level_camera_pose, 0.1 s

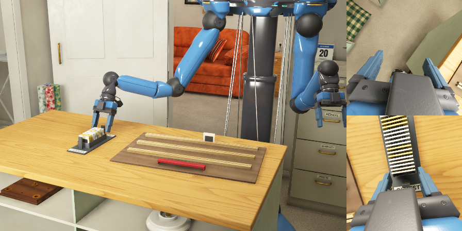R -315 579 1667, -18 90 -40, -91 0 41, 62. L 626 482 1465, 2 88 -48, -100 0 -5, 94. Base. Camera 629, 0 30 96, 100 -1 0
R421645667482590460409500541062 L657620616502588452400500495094 B500500500

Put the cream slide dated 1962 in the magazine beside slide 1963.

R422642667
